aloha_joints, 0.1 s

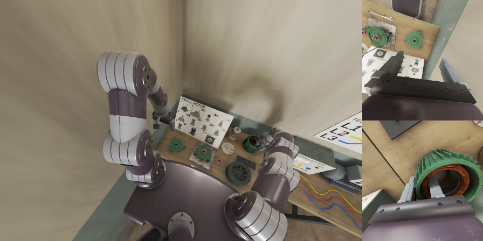R joints 22 93 4 35 0 47 -1, 560 -386 56, 1 0 -100, 36 93 0, 33. L joints 16 4 25 125 0 27 -16, 321 261 333, 0 0 -100, 0 100 0, 94. Torso joints 897. Base. Camera 9 26 942, 52 22 -83, 38 -92 0
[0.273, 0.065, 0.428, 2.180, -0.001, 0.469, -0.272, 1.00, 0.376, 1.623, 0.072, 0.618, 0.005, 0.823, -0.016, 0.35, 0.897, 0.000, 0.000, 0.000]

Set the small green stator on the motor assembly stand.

[0.279, 0.059, 0.430, 2.187, 0.001, 0.465, -0.280, 1.00, 0.374, 1.520, 0.116, 0.703, 0.002, 0.796, -0.017, 0.10, 0.898, 0.000, 0.000, 0.000]
